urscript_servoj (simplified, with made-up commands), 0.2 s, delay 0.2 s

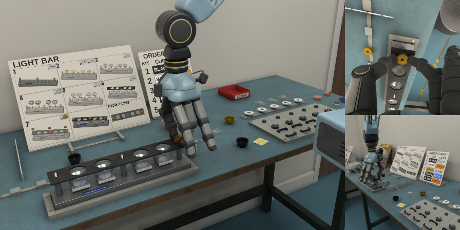R joints -2 47 54 116 -54 46 -107, 483 400 907, -1 1 -100, -96 -27 0, 20, tips 0 -23 175, 30 103 173, 0 20 177, -30 95 176. Torso joints 523. Base. Camera -289 663 1308, 88 -28 -39, -32 -95 -4
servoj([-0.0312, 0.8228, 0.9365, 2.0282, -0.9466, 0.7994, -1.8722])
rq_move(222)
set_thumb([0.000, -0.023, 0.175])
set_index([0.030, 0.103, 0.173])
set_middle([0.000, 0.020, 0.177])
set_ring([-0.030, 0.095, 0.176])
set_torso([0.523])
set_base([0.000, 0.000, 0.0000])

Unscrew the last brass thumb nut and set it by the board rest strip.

servoj([0.0481, 0.9126, 1.0662, 2.0253, -1.0627, 0.9047, -2.5144])
rq_move(247)
set_thumb([0.000, -0.011, 0.171])
set_index([0.030, 0.108, 0.170])
set_middle([0.000, 0.002, 0.171])
set_ring([-0.030, 0.096, 0.176])
set_torso([0.522])
set_base([0.000, 0.000, 0.0001])
